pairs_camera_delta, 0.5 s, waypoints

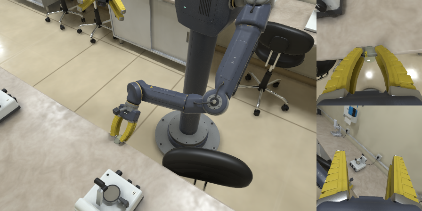R -194 -322 814, 9 80 -59, -94 -12 -31, 110. L -184 150 1107, -39 91 15, -84 -41 36, 31. Camera 1711, 0 -65 -76

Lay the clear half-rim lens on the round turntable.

L: position x=-7 y=-13 z=-30 rotation rx=+0.0 ry=-0.1 rz=+0.0 grip=-3
